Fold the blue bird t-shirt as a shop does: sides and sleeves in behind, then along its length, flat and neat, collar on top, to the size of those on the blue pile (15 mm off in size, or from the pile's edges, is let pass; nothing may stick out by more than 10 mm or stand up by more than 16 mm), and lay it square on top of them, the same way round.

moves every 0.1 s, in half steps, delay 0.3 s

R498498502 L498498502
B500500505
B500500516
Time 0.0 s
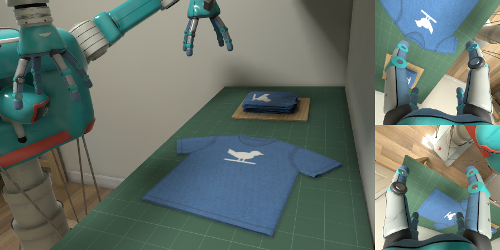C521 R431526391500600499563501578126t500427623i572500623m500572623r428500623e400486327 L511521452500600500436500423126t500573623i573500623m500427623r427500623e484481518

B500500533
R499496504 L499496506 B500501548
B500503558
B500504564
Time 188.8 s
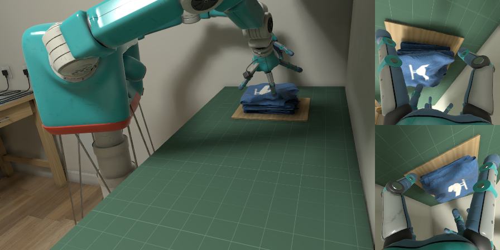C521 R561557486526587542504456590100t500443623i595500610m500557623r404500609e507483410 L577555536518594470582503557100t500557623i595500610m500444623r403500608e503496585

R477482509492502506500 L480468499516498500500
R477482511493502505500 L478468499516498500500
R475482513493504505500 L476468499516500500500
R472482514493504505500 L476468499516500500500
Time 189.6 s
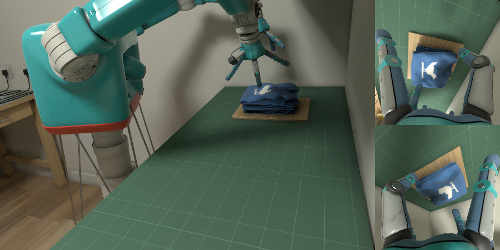C521 R551551490520593531510467594100t500443623i595500610m500557623r404500609e504475417 L569543537519598495581487558100t500557623i595500610m500444623r403500608e500482582

hold
hold
R502496500t500505500m500496500 L502500498t500494500i501500499m500505500
R505498503498498500500t500513500m500488500 L507504497498500500500t500486500m500512500
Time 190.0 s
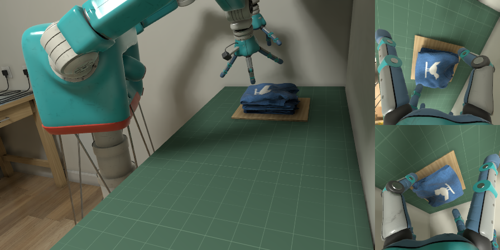C521 R547549492519594527512470595100t500443623i595500610m500557623r404500609e503473419 L565539536520598502580483558100t500557623i595500610m500444623r403500608e499479581

R507500504m500488500 L509508496498498502500m500513500
R509498504498498500500m500488500 L509508496498498502500t500492500m500512500
R509498504496500499500m500488500e501502515 L507508495496498501500t500497500m500512500
R509500504496500499500t500502500m500489500e500502516 L507508495496498499500t500498500m500512500
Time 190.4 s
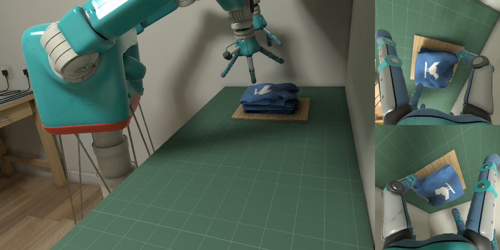C521 R548549492518595527511471595092t500448624i595500610m500553623r404500609e504474419 L566540536520598501580483558090t500551623i595500610m500448623r403500608e499479581

R511500505496498499500t500504500m500495500 L511510496496496499500t500496500m500512500
R512502503t500504500m500496500 L512512494496496501500t500489500m500511500
R514502503496498499500t500505500 L512514494496496501500t500488500m500505500
R513502505t500505500 L512514494496496501500t500488500m500504500
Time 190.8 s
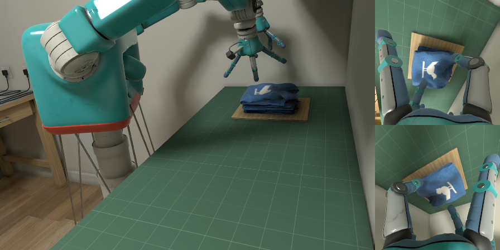C521 R550550493519595525511473596071t500456624i595500610m500541623r404500609e504475422 L568542535518598499579486560070t500543623i594500610m500460623r403500608e501482579

R511504505496500499500t500504499m500495499 L512514494496498501500t500492498i501500499m500514496r502500502
R512506503496498499500t500512497i499500500m500482495r502500501 L512514494496498501500t500497500i502500498m500502500r500500501
R514506503496498499500t500502500i502500498m500501500r500500499 L512516494496496501500t500491497i501500499m500512496r501500501
R513506505497498497500m500504501r499500499 L512516494496496501500t500500501i503500497m500495502r500500499
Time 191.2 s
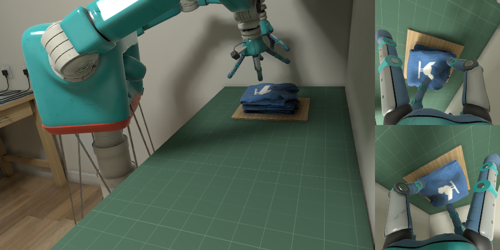C521 R554551494518596523509475596060t500462624i595500610m500535623r404500609e505477425 L571546534518598496577489563047t500531623i594500610m500471623r403500608e503485577

R511506505497498497500i503500497 L510518494496496501500
R512508503494498499500i503500497 L510518494494496501500m500493502r497500498
R514510503i503500497 L510518492494496501500
R514510503496500499500 L510518494496496501500
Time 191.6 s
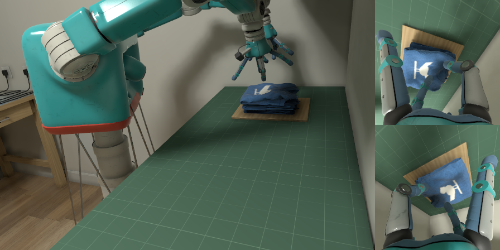C521 R557552494519596521508478597046t500468622i593500611m500528622r405500610e506480428 L574550533517598494576491565032t500524622i594500611m500479621r405500609e504489575

R512510503494498499500 L510520494496496501500r499500499
R512510503 L510518494494496501500
R509512504496498499500 L508520494494496501500
R510514502494498499500 L508520494496496501500
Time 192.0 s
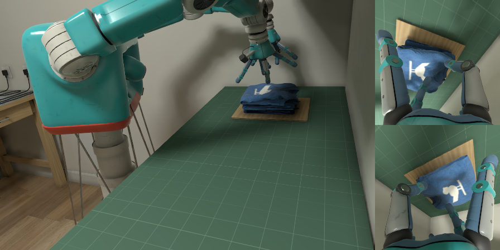C521 R560555495519597517507481598056t500465623i594500611m500534623r403500608e507484432 L577555531516598490574495568041t500527623i594500610m500473623r404500609e506493573

R510514502 L508520494496496501500
R510514502496498499500 L508520494496496501500
R510514502496498499500 L506518493496496501500
R508514502497500497500 L505518495494496501500
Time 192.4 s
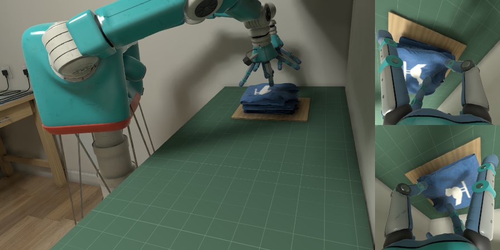C521 R563559496519597514505485599056t500465623i594500611m500534623r403500608e507488435 L579560529515598486571499570041t500527623i594500610m500473623r404500608e507498570

R508514502497498497500 L503520495
R508514502496498499500 L503518495496498501500
R506514501496500499500 L505516495496496501500
R506514501496498499500 L503518495496496501500
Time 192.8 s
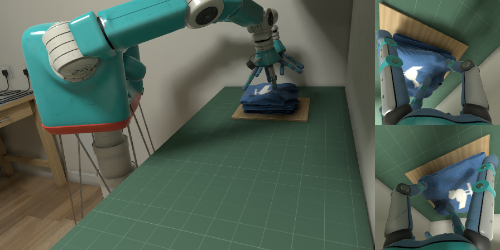C521 R566562496520597511504488599056t500465623i594500611m500534623r403500608e508492438 L581565528514597483569503572041t500527623i594500610m500473623r404500608e508502568

R506514499496498499500 L503516497496498499500
R504514501 L503514497496498499500
R504512501498500500500e496510518 L501514496496496501500
R504510501496498499500e494510517 L499512494
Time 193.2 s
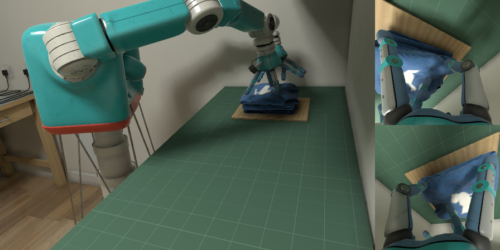C521 R568566496521597509502491600056t500465623i594500611m500534623r403500608e508497441 L582570527514597480567506574041t500527623i594500610m500473623r404500608e509506566

R502510500 L501510496498498500500
R500510500498500500500 L500510498498498500500
hold
R498500500
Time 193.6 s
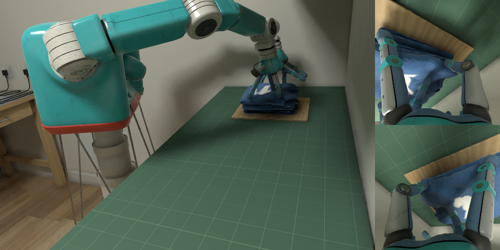C521 R569570497521598507501493600056t500465623i594500611m500534623r403500608e507500445 L583574526514597478566508575041t500527623i594500610m500473623r404500608e509509565

hold
hold
Rt500504500i502500498m500496500
Rt500514496i501500499m500481494r503500502
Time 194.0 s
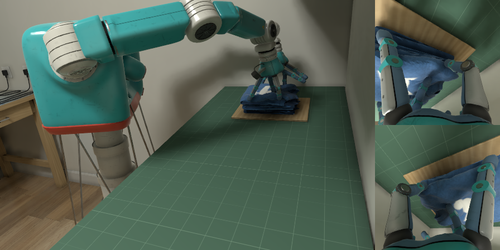C521 R570571497521598506501494600056t500465623i594500611m500534623r403500608e507502446 L583575526514596477565508575041t500527623i594500610m500473623r404500608e509510564

Rt500527488i499500501m500463482r505500504
R500498502t500531483i496500503m500459474r505500504
Rt500519491i495500504m500476486r505500504
Rt500503502i494500504m500497503r505500504
Rt500498505i494500504m500503506r505500504
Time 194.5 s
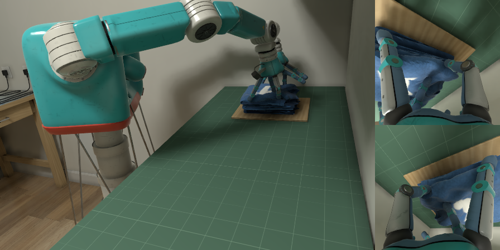C521 R570571496521598506501494600027t500479620i593500612m500519619r406500610e507502446 L583575526514596477565508575041t500527623i594500610m500473623r404500608e509510564

R498498500t500497503i497500502m500504505r503500502
Rt500495502i504500497m500510506r498500498
Rt500490504i509500493m500515507r493500494
Rt500489504m500516506r492500494
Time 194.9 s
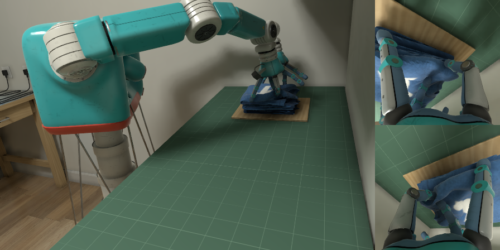C521 R570572497521598506501494600002t500489618i586500616m500505614r411500614e507502446 L583575526514596477565508575041t500527623i594500610m500473623r404500608e509510564

Rt500492503i507500494r493500495
hold
hold
hold
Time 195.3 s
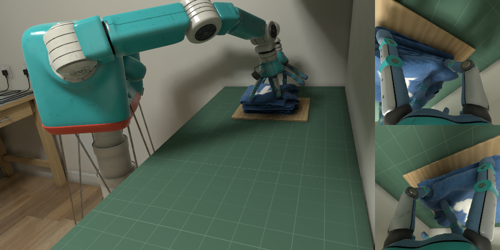C521 R570572497521598506501494600024t500480622i592500612m500518621r407500611e507502446 L583575526514596477565508575041t500527623i594500610m500473623r404500608e509510564

R500498502t500506498m500493497
Rt500519491i497500502m500475487r503500502
Rt500529483i496500504m500462473r505500504
Rt500527481i495500504m500465471r505500504
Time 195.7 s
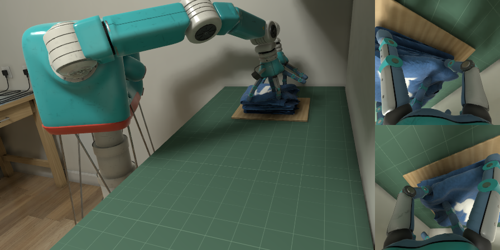C521 R570572497521598506501494600034t500476623i596500609m500524623r403500608e507502446 L583575526514596477565508575041t500527623i594500610m500473623r404500608e509510564

Rt500518487i495500504m500475480r505500504
R498498502i495500504r505500504
Ri494500504r505500504
Rt500520485i494500504m500474477r506500504
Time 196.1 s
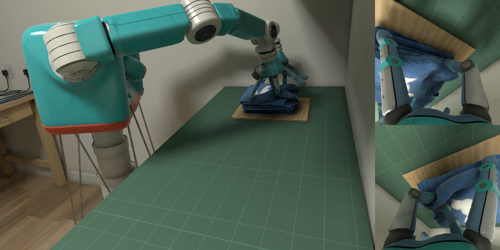C521 R570572497521598506501494600000t500493616i592500612m500506614r408500612e507503446 L583575526514596477565508575041t500527623i594500610m500473623r404500608e509510564

R498496502t500522484i494500504m500473476r506500504
Rt500524483i494500503m500472475r506500504
Rt500524482i494500503m500471474r506500503
Rt500525481i494500503m500470473
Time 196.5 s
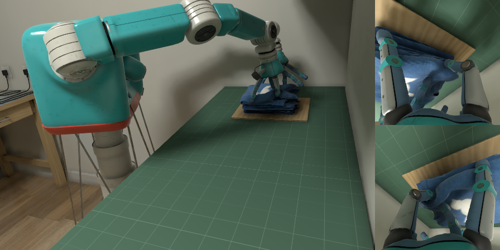C521 R570572497521598506501494600000t500492618i586500617m500505616r414500616e507503447 L583575526514596477565508575041t500527623i594500610m500473623r404500608e509510564

Rt500526480i494500503m500468471
Rt500526478m500468469r504500502
Rt500526477m500467467r504500502
R500496502t500527476 Lt500497500i502500498m500503500
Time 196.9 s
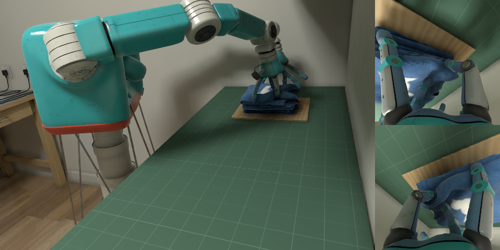C521 R570572497521598506501494600000t500493620i579500620m500506618r421500620e507503447 L583575526514596477565508575041t500527623i594500610m500473623r404500608e509510564

Rm500466466 L498498500t500489496i501500499m500514495r502500502
R499494504 Lt500479490i499500501m500529485r505500504
R499492504 L498498498t500470481i497500503m500539471
R499492504 Lt500475483i495500504m500533473r505500504
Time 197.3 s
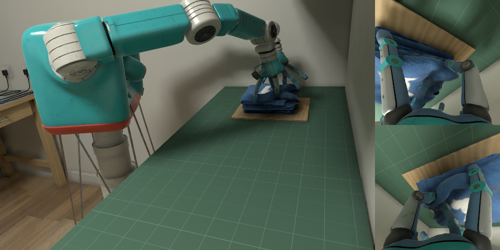C521 R570572498521598506501494600000t500493621i576500622m500506619r424500622e507503447 L583575526514596477565508575039t500526623i594500611m500474623r404500608e509510564

R501492504 L498498500t500484490i494500504m500522484r505500504
R501492504 L498498500i495500504r505500504
R501494506 L496498499t500482488i496500503m500524482r506500504
R501494506 L497498497t500478485i495500503m500526479r506500504
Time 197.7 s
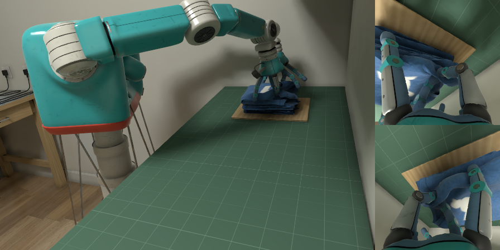C521 R570571499521598506501494600000t500493621i575500622m500506619r424500622e506504448 L583576525514596477565508575000t500508615i590500614m500495613r409500613e509510564

R499494504 L498498500t500479487i497500502m500524482r506500504
R500492502 Lt500483491m500519488r506500503
Lt500487494i498500501m500514493r505500503
Lt500491496m500509497
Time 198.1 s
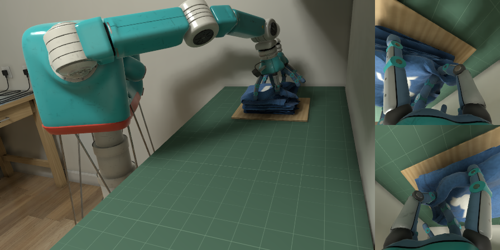C521 R571570500521598506501494600000t500493621i575500622m500506619r424500622e505505450 L583576525514596477565508575000t500509619i584500618m500496616r415500617e509511564

Lt500492497i499500501m500507498r502500501
Lt500495498i504500498m500504499r497500498
R500496502 Lt500498500i514500489m500497502r483500488
L496496499t500491495i511500492m500507496r486500491
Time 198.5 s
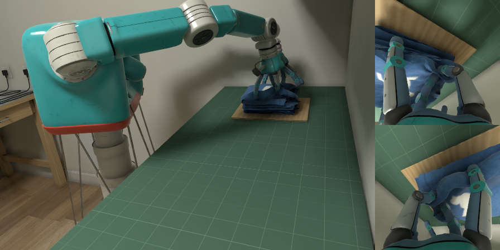C521 R571570500521598506501494600000t500493621i575500622m500506619r424500622e505505451 L583576525514596477565508575000t500509622i582500619m500495619r420500620e509511564

Lt500485491i505500496m500515490r495500497
Li499500501m500516489r503500502
Lt500487492i495500503m500515490r505500504
Lt500479485i495500504m500525480r504500503
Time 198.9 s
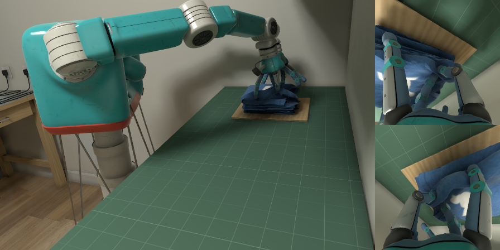C521 R571570500521598506501494600000t500493621i575500622m500506619r424500622e505506451 L583576525514596477565508575001t500509623i590500614m500494621r409500613e509510564

Lt500472475i496500503m500534465r504500503
Lt500471474i495500503m500534464r502500501
Li497500502r501500501
Lr501500500
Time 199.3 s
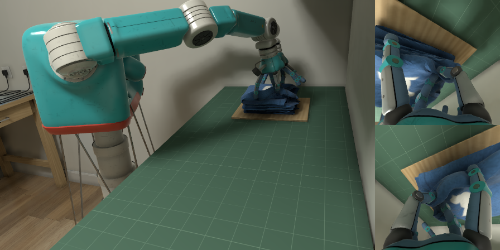C521 R571570500521598506501494600000t500493621i575500622m500506619r424500622e505506451 L583576525514596477565508575000t500507622i587500616m500494620r413500616e509510564

Li498500501
hold
hold
Li497500501
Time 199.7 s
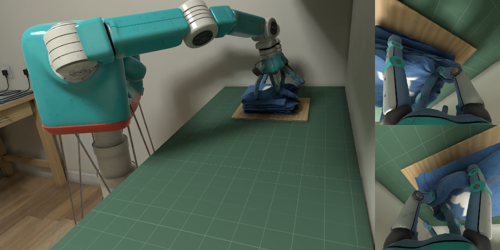C521 R571570500521598506501494600000t500493621i575500622m500506619r424500622e505506451 L583576525514596477565508575000t500507622i584500618m500494620r417500619e509510564

Li497500501
Li497500502
Li496500502
hold
Li499500500
Re503508497 Li499500500
Re504514491 Li499500500
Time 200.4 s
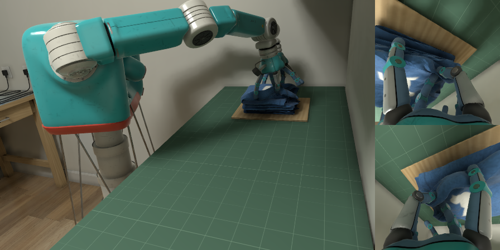C521 R571570500521598506501494600000t500493621i575500622m500506619r424500622e505506451 L583576525514596477565508575000t500507622i579500621m500494620r419500620e509510564

Re504516491 L498496498
R498498500e504518491
Re504520493
Re502522492
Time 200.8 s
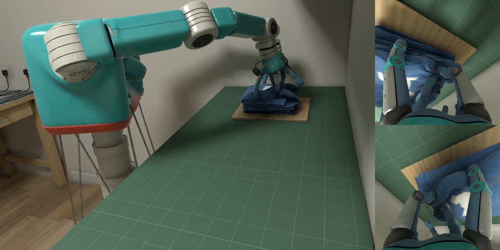C521 R571570500521598506501494600000t500493621i575500622m500506619r424500622e505507450 L583576525514596477565508575000t500507622i576500622m500494620r419500620e509510564

hold
R496498499e503520497
R496498499e502526498
Re500524500
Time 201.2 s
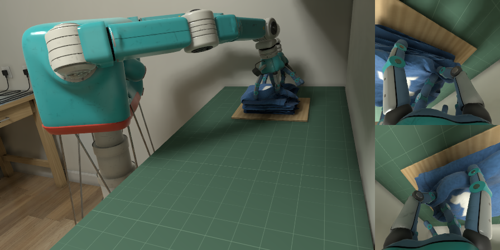C521 R571570500521598506501493600000t500493621i575500622m500506619r425500622e506511449 L583576525514596477565508575000t500507622i575500622m500494620r419500620e509510564

Re499520504
Re497522505
Re499520506
R498498500500502498500e499524496 L498496502496500501500
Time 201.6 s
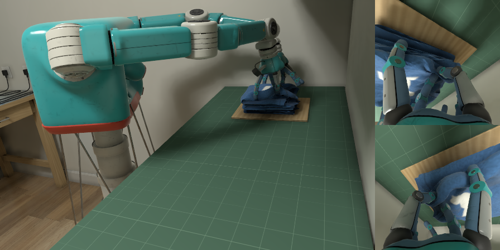C521 R571569500521598506501493600000t500493621i575500622m500506619r425500622e506515448 L583576525514596477565508575000t500507622i575500622m500494620r419500620e509510564

R496496499504502491500e511532470 L498492502490500500500
R496492499507502485500 L497490503484500498500
R497490497510502482500 L498488502480500498500
R496492499512502482500 L498488502478500497500
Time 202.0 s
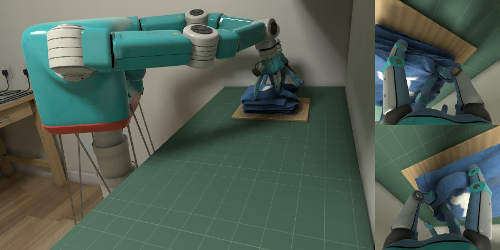C521 R571569500521597506501493600000t500493621i575500622m500506619r425500622e506520448 L583576525514596477565509575000t500507622i575500622m500494620r419500620e509511564

R496490499512502482500 L497486503478502497500
R496488499513500480500 L497484503479502495500
R494488499513500478500 L495484505477502495500
R494486499513500478500 L495484503475504494500
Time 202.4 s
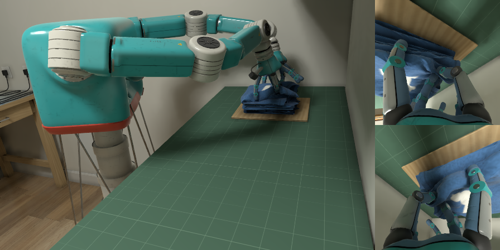C521 R571568500534593513502486599000t500493621i575500622m500506619r425500622e508527436 L583574525515592463565519573000t500507622i575500622m500494620r419500620e508511571

R494484499513498478500 L495482503477506495500
R492484500513496478500 L495480503477506493500
R492484500511496478500 L493480503477506491500
R492480500509496477500 L493478505479508491500
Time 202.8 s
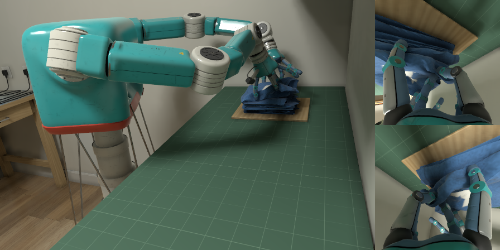C521 R570566500548585521499476597000t500493621i575500622m500506619r425500622e509532427 L582571525518583447568529568000t500507622i575500622m500494620r419500620e506514579

R492478500507496477500 L493474505480508489500
R490478500507496477500 L489474504480508487500
R487474503507494477500 L486472507480510487500
R487472505507494477500 L486470507482510488500
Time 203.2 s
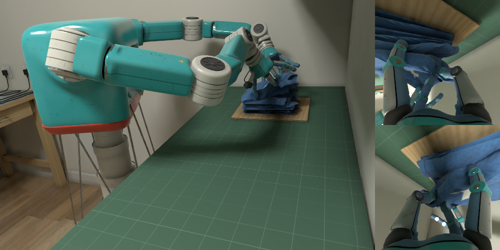C521 R569563500560574530491469595000t500493621i575500622m500506619r425500622e508536419 L582566526519572433573535559000t500507621i575500622m500494620r419500620e504517586

R485472505505494479500 L486470509484508488500
R483470504503494478500 L482470508485508486500t500472475
R482470506499494477500 L482470508485508484500
R480472508497496479500 L482470508487506485500
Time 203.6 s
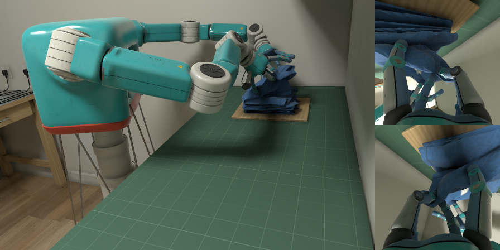C521 R567558501570562535483466593000t500493621i575500622m500506619r425500622e507539414 L580561527521561424579536550000t500507621i575500622m500494620r419500620e500520593

R480472508496496481500 L480470508488504483500
R479472510494496480500 L479472512488504483500
R477472509494498480500 L477472511489504483500
R475474511494498480500 L477472509490502481500
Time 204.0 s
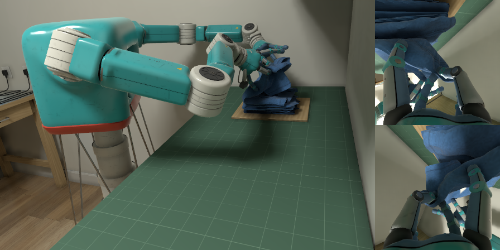C521 R564551502578548539473470591000t500493621i575500622m500506619r425500622e506540412 L576554529523548415586531541000t500507621i575500622m500494620r419500620e496522599

R475474511492498480500 L475474511490502481500
R475474511492498482500 L475476511491502484500
R475476511493498484500 L475478511491502484500
R475480511493498484500 L475480511491502484500
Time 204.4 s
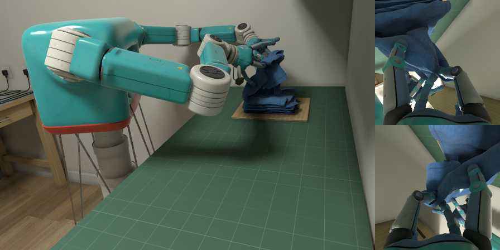C521 R559546504584538539467478592000t500493621i575500622m500506619r425500622e507539413 L572548531527538411590522537000t500507621i575500622m500494620r419500620e490525606

R475484511493500484500 L475482511493500484500
R475484511495500485500 L477484511493500486500
R475486511495500485500 L477488509493502486500
R477488511495500487500 L477488509493500486500
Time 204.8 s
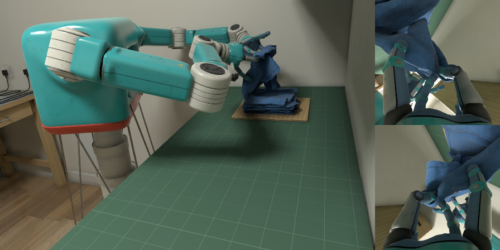C521 R554541507588529538463488592000t500493621i575500622m500506619r425500622e507538415 L567543534530528409593513535000t500507621i575500622m500494620r419500620e484528612

R479490512494500488500 L477488509495500487500
R477490509494500488500 L477490509494500488500
R477490509494500488500 L477492509494500488500
R479492510494500488500 L479494510496500491500
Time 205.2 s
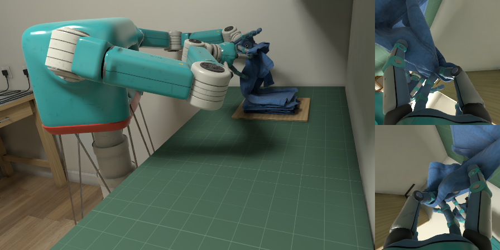C521 R550539509590521537463495593000t500493621i575500622m500506619r425500622e507538418 L563541536532522408594505534000t500507621i575500622m500494620r419500620e479531616

R481494510496500491500 L482494508496502491500
R482496508496500491500 L482494506496502491500
R484494509498500491500 L483496504495500493500
R487494505497500493500 L487496505497500493500
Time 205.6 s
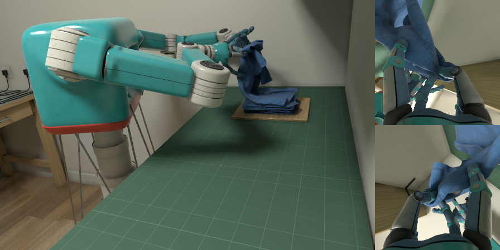C521 R545537511592514537463503593000t500493621i575500622m500505619r425500622e507538421 L558539539535515407594498535000t500507621i575500622m500494620r419500620e474533619

R491496502498500498500
L498496502
L498496500
hold
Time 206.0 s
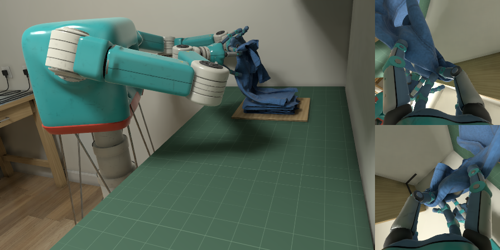C521 R542537513593509536463508593000t500493621i575500622m500505619r425500622e507538423 L554539540535510407594493534000t500507621i575500622m500494620r419500620e470536621

hold
hold
hold
hold
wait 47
